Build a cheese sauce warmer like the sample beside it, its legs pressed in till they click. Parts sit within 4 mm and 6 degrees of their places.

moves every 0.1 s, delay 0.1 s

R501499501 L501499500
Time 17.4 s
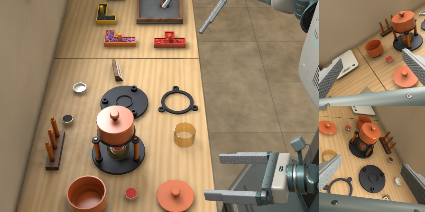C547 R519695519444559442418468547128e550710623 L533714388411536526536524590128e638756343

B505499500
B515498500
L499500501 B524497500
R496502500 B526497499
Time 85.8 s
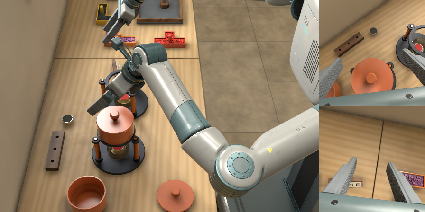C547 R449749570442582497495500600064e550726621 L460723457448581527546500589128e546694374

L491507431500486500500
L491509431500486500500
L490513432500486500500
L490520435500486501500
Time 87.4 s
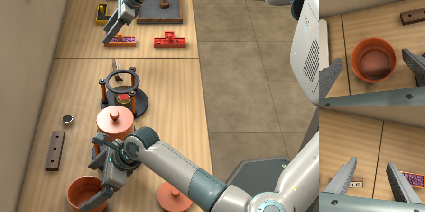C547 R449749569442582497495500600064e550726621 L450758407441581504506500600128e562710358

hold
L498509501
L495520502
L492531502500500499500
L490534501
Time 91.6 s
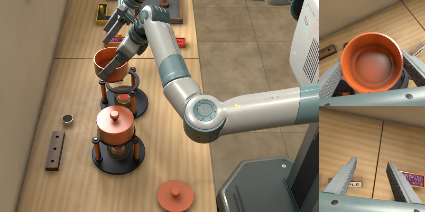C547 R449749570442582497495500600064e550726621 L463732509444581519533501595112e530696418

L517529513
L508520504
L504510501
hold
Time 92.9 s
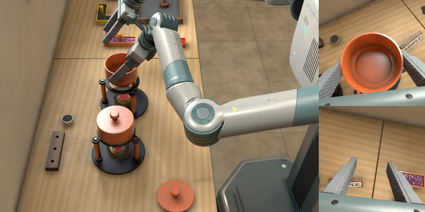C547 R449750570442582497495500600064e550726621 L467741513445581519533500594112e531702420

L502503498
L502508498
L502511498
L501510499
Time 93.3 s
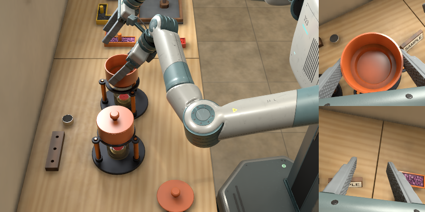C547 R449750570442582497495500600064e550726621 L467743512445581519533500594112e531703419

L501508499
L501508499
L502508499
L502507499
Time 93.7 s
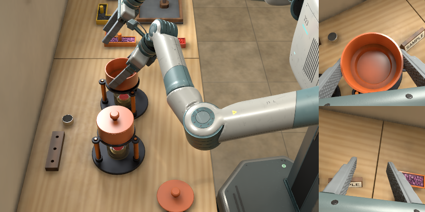C547 R449750570442582497495500600064e550726621 L467747512445581519533500594112e531706419

L502504499
hold
hold
L501500499500500501514
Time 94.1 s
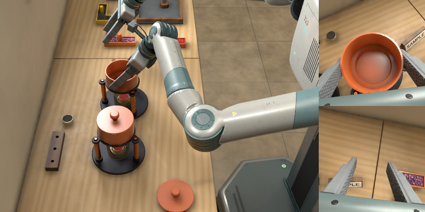C547 R449749570442582497495500600064e550726621 L467748512445581520533500594112e532706419

hold
hold
hold
L502493499500500500500
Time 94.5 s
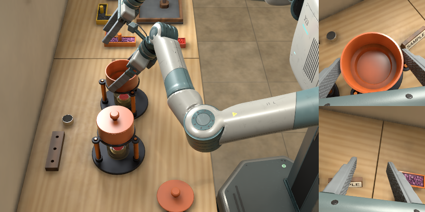C547 R449750570442582497495500600064e550726621 L467748512444581520533500594126e532707419

L504482498
L507466497
L509452494
L514446487
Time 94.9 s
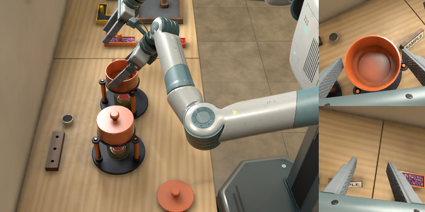C547 R449750570442582497495500600064e550726621 L468739511444581520533500594126e531702418

L521448475500499499500
L526460460
L530477448500498499500
L531496440500498499460e515500444
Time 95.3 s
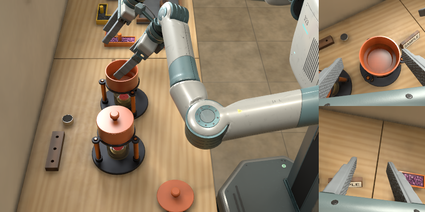C547 R449749570442582497495500600064e550726621 L476725500444581519532500595126e532694408

L532510438500498499460e519508443
L531519438499498499460
L530524439499498499466
L529526440499497498500
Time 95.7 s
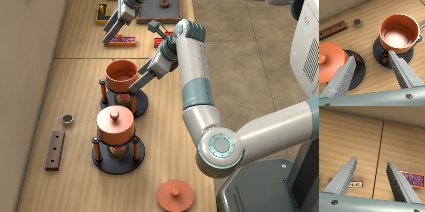C547 R449750570442582497495500600064e550726621 L486730480444581518530500595052e539698388

L529527440
L529527440500498498500
L529527440500498499500
L529527440500497499500
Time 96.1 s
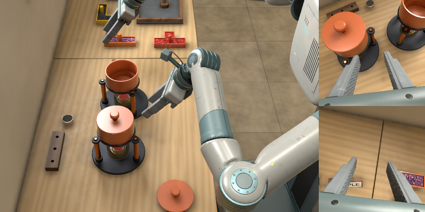C547 R449749570442582497495500600064e550726621 L495739459445582516527500596052e552705368

L529527440e550511449
L529527440499498499500e553508451
L529527440499498499500e558506451
L528528441500497499500e560505456
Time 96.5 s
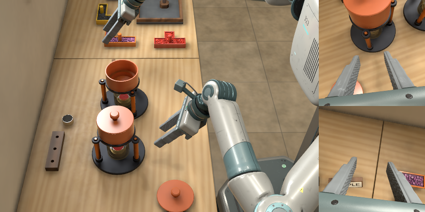C547 R449749570442582497495500600064e550726621 L504748439445582514525500597052e570708351

L527529442500497499500
L525530445
L522531451
L516529462
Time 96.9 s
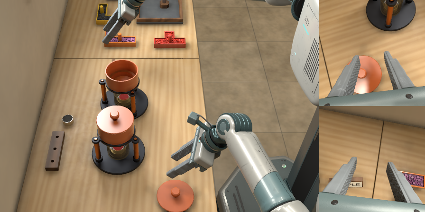C547 R449749569442582497495500600064e550726621 L512759420445583513522500597052e591709337

L509525474
L504518486
hold
L501503498
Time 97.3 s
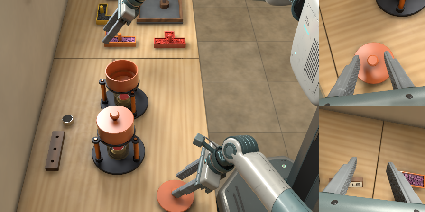C547 R449749569442582497495500600064e550726621 L514766413445583513522500597052e599710334

hold
hold
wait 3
L500499502
hold
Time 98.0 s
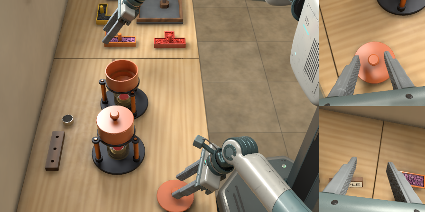C547 R449749569442582497495500600064e550726621 L514766413445583513522500597052e599711334

hold
hold
hold
L499507501500499499500
L496515502
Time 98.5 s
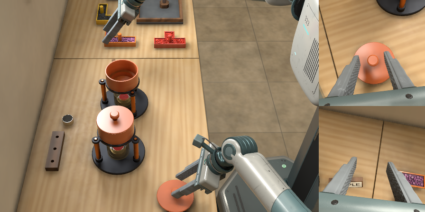C547 R449749569442582497495500600064e550726621 L514767413446583513522500598052e599711335

L494521502
L494522502e494509505
L496517501
L498512501
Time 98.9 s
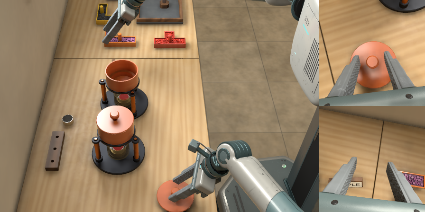C547 R449749569442582497495500600064e550726621 L512774414446583512522500598052e597714336

hold
hold
hold
L501499500499500500471
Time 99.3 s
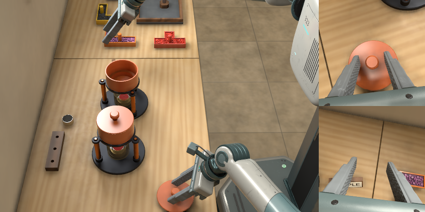C547 R449749569442582497495500600064e550726621 L511776414446583512521500598052e597715336

hold
hold
hold
L501498500
L500489501500500501493
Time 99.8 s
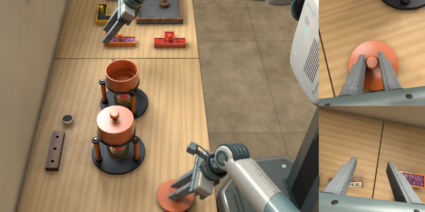C547 R449749569442582497495500600064e550726621 L511776414446584512521500598028e597715337

L500477501
L499461503500500500504
L499449506
L496440512500501500500e479476503
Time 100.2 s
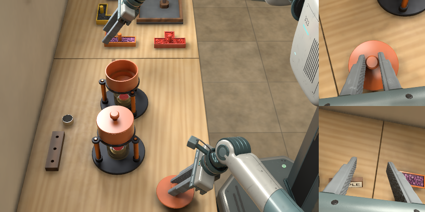C547 R449749569442582497495500600064e550726621 L511765415446583512521500598027e595711336

L493438518e472475506
L489439526500502501500e462476514
L486443533e455479520
L482448540500502500500e448482528
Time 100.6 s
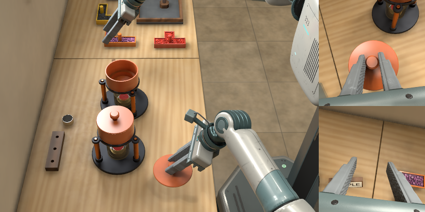C547 R449749569442582497495500600064e550726621 L507745423446583512523500597027e583703340

L480453545500502500500e445482534
L478460550e443483540
L477465553500502501500e445483544
L476469556e448484546
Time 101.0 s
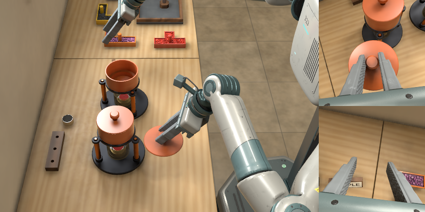C547 R449750569442582497495500600064e550726621 L500731439447584513525500597027e564697353

L475472557500502501500
L475474558501502501500
L475475557
L475475557501502500500
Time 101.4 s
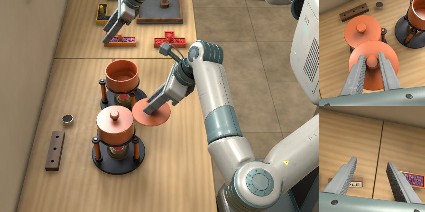C547 R449749570442582497495500600064e550725621 L491722459447583515527500596027e548691371

L475474557500502501500
L475474557500502501500
L475475557500502501500
L475477557500502501500
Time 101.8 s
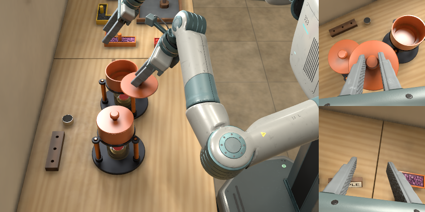C547 R449750570442582497495500600064e550725621 L482714479448584516529500596027e537685390

L475481558501502501500
L474489558501502501500
L474500557501502501500
L477518552500502501500
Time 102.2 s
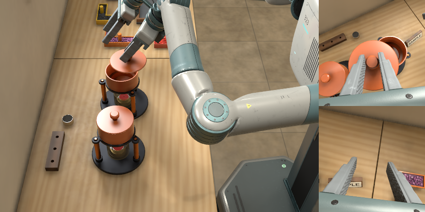C547 R449750570442582497495500600064e550725621 L473710499448584517531500595027e531680410

L482534543
L488545529
L493547516501501501500
L498540506
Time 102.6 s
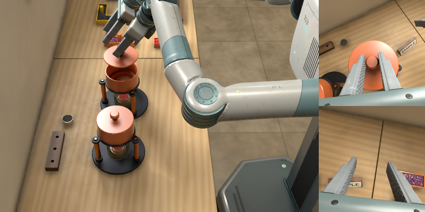C547 R449750570442582497495500600064e550725621 L467723512448584517532501595027e529687421

L500529501
L501516500
L502507499
hold
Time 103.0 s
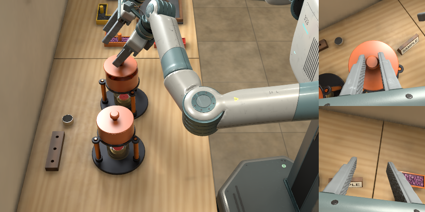C547 R449749569442582497495500600064e550725621 L467731512448583518533500594027e529692421

hold
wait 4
L502497498
hold
hold
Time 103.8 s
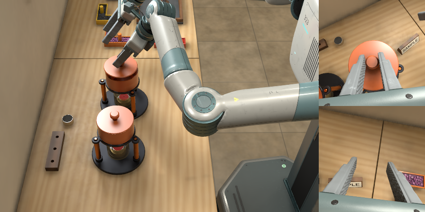C547 R449750570442582497495500600064e550725621 L467731512448583518533500594027e529693421

hold
hold
L503504499
L503509500
L503512500
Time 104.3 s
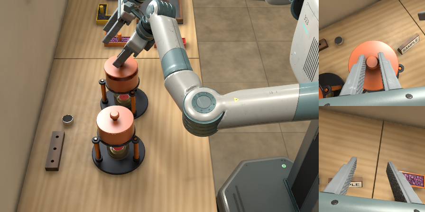C547 R449749570442582497495500600064e550725621 L467731512448583518533500594027e530693421

L502510499
L502506499
hold
hold
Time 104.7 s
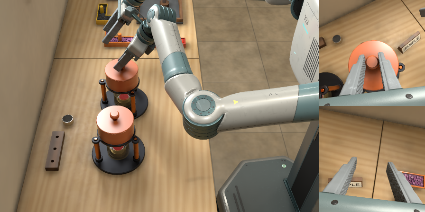C547 R449749570442582497495500600064e550725621 L467735512448583518533500594027e530695420

L502501499500500500515
hold
L501500499
hold
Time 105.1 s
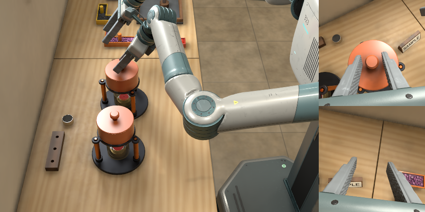C547 R449750570442582497495500600064e550725621 L467736512448583518533500594042e530695420

L501497499
L504488498
L508478496
L517468493
L528463489
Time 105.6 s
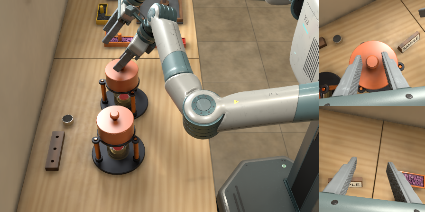C547 R449750570442582497495500600064e550725621 L469732511448583518533500594042e530692419

L540463486e501477484
L548467483e502479481
L550473482e502483481
L546479483e503489485
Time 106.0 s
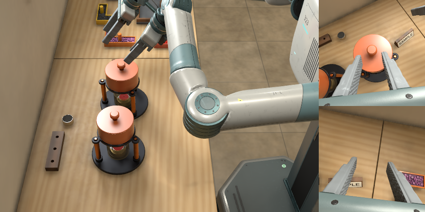C547 R449750570442582497495500600064e550726621 L482720507447583518533500594042e530685412

L537485487
L527490491
L516494495
hold
